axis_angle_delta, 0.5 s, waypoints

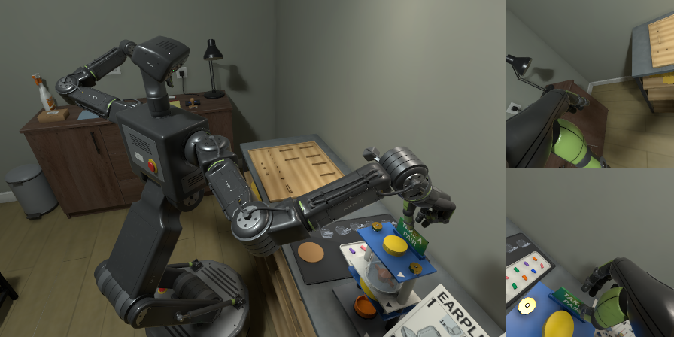R 199 -735 333, 6 -4 -100, 89 -45 7, 18, tips 15 30 124, 24 63 125, 6 63 125, -10 40 66, -21 39 59. L 312 482 386, 0 0 -100, -100 0 0, 96, tips 15 12 123, 21 -106 124, 4 -106 125, -13 -107 122, -28 -104 102. Base. Camera -415 -793 815, 61 57 -55, 67 -74 -3

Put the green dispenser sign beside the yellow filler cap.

right position: 0.0 0.1 1.3; rotation: 0.49 0.85 -0.18 0.1; gripper: 4.2; thumb: 0.0 -1.6 0.0; index: 0.0 1.7 0.0; middle: 0.0 1.7 0.0; ring: 0.0 0.0 0.0; little: 0.0 0.0 0.0
left position: 0.0 0.0 0.0
base: 0.0 0.0 0.0
